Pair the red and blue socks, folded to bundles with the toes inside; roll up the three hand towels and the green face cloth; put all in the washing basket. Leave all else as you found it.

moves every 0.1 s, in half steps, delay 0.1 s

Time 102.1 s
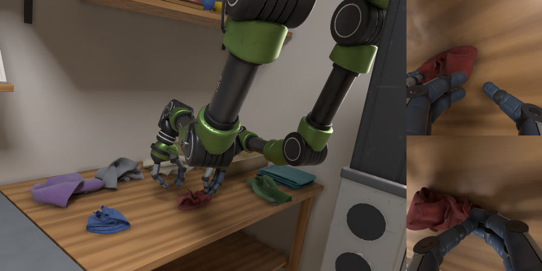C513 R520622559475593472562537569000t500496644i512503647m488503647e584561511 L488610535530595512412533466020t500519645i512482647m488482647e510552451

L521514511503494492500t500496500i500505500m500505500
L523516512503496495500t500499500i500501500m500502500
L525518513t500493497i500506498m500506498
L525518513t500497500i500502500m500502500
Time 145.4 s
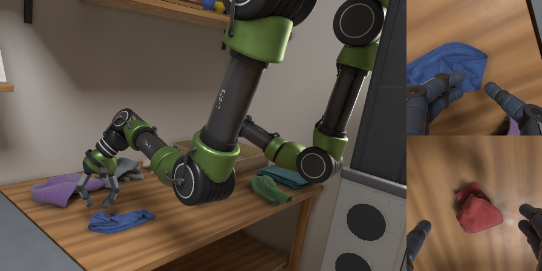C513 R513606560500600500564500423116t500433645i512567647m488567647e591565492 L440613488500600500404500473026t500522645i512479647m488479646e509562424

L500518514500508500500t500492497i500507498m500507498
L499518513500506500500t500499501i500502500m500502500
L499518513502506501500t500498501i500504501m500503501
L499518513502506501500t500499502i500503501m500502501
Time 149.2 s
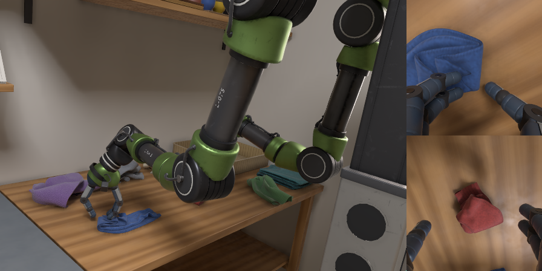C513 R513606560500600500564500423116t500433645i512567647m488567647e591565492 L442624494500600500402500481030t500523646i512474646m488478646e508561426

L507500500t500504500i500495500m500496500
L507500500i500498500m500497500
L507502500t500504500m500496500
L507502500
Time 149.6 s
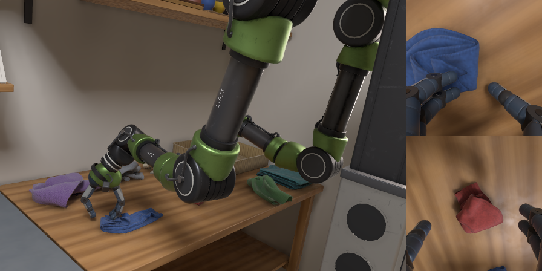C513 R513606560500600500564500423116t500433645i512567647m488567647e591565492 L443624494500600500402500481038t500527646i512470646m488474647e509562426

L507502500t500504500i500497501m500495500
L507502500
L507502500t500504500i500495501m500495500
L507502500
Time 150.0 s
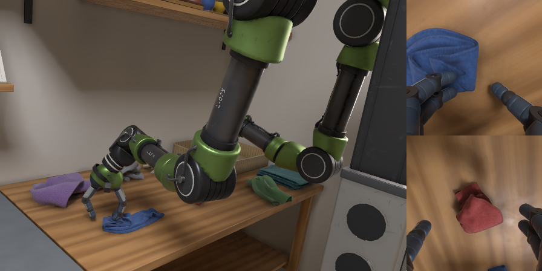C513 R513606560500600500564500423116t500433645i512567647m488567647e591565492 L443624494500600500402500481044t500531646i512469647m488470647e509562426

L507502500i500496500
hold
Lt500501500i500497500
hold
Li500498500
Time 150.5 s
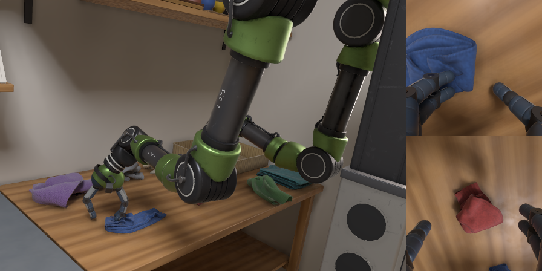C513 R513606560500600500564500423116t500433645i512567647m488567647e591565492 L444625494500600500402500481050t500534646i512466646m488467647e509562425

hold
Li500499500
hold
L501498498t500498500i500502500m500502500
L502490497t500496499m500503500
L503482495t500497500i500503500
L504478493t500496499m500503499
L505478492t500491498i500507499m500507499
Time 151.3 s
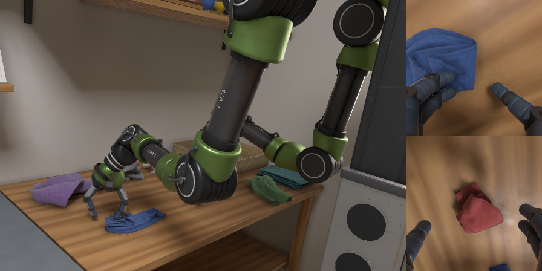C513 R513606560500600500564500423116t500433645i512567647m488567647e591565492 L445623494500600500402500481045t500531645i512468646m488469647e510562425

L508484488t500498500i500504500m500503500
L508490484t500497500m500502500
L510496480t500491498i500508499m500508499
L510498478t500497501i500504501m500504501
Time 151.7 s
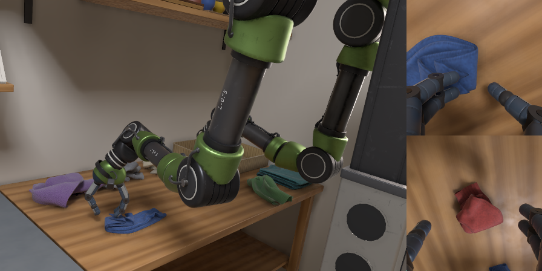C513 R513606560500600500564500423116t500433645i512567647m488567647e591565492 L446621492500600500402500481036t500526645i512472646m488473646e511562423

L511500476i500504501
L511500476t500499500i500502500m500502500
L510500478t500489497i500508498m500509498
L508504479t500498500i500502500m500502500
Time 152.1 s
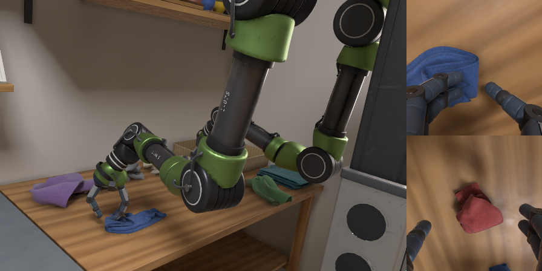C513 R513606560500600500564500423116t500433645i512567647m488567647e591565492 L447621488500600501402500481027t500522645i512478646m488478646e513563420

L508510484t500495499i500505499m500505499
L505514489t500505502i500498501m500497501
L503520495i500499501
L502520497
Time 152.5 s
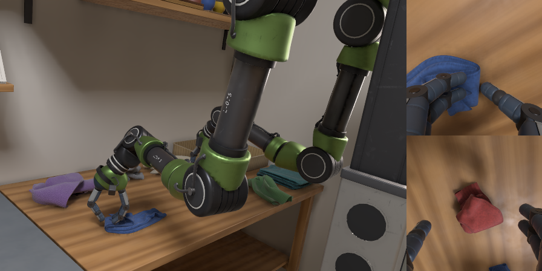C513 R513606560500600500564500423116t500433645i512567647m488567647e591565492 L448623486500600501402500481020t500518644i512481646m488482646e514564417

L501514498
hold
hold
Lm500498501
hold
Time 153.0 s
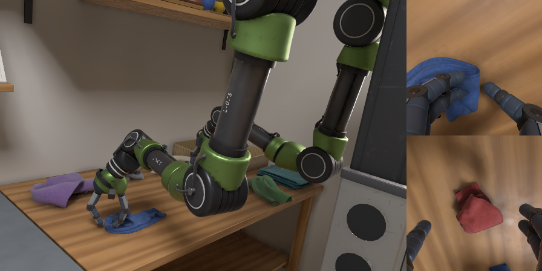C513 R513606560500600500564500423116t500433645i512567647m488567647e591565492 L448625486500600500402500481024t500521645i512480647m488481646e514564417

Lm500497501
L501502498
L503504499
Lm500497501
L503504499
L501504498m500496501
Li500499500
L501504498m500495502
hold
L503504499t500498500i500502500m500499501
L506504499t500495499i500504499m500502500
Lt500499500i500501500m500499501
